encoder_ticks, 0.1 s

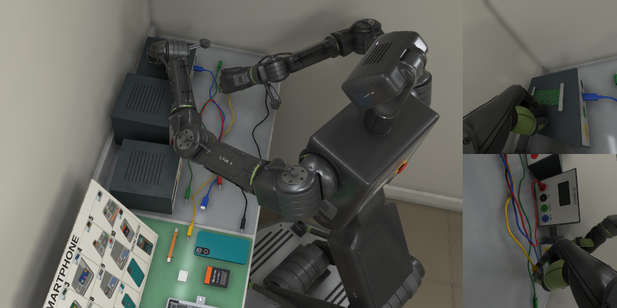R joints 66 38 -91 106 23 -47 11, 530 -71 48, 56 -21 -80, 38 93 3, 1, tips 14 35 125, 16 57 126, 7 44 64, -10 41 57, -22 41 52. L joints 66 8 -54 53 40 -60 19, 686 44 97, 5 -3 -100, -95 30 -6, 0, tips 15 -37 124, 16 -56 125, 7 -44 74, -10 -40 66, -21 -39 60. Torso joints 415. Base. Camera -184 754 1345, 33 -43 -84, -70 -71 8
2795,2477,1018,3255,2309,1519,2179,1,14,35,125,16,57,126,7,44,64,-10,41,57,-22,41,52,2798,2138,1432,2648,2502,1371,2264,0,15,-37,124,16,-56,125,7,-44,74,-10,-40,66,-21,-39,60,415,0,0,2048

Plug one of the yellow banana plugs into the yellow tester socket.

2846,2491,971,3217,2418,1650,2059,0,15,44,122,17,49,123,7,44,64,-10,41,57,-22,41,52,2783,2132,1425,2631,2494,1392,2265,0,20,-39,125,16,-57,126,7,-44,74,-10,-40,66,-21,-39,59,414,0,0,2048
